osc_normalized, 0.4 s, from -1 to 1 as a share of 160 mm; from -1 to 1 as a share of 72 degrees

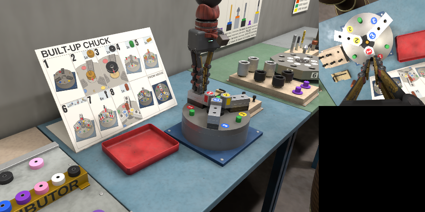R 520 241 153, 0 0 -100, 4 100 0, 11. Camera -93 780 507, 75 -47 -47, -53 -85 1

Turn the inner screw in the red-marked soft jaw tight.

[-0.006, -0.014, 0.003, -0.001, 0.001, -0.363, 0.87]
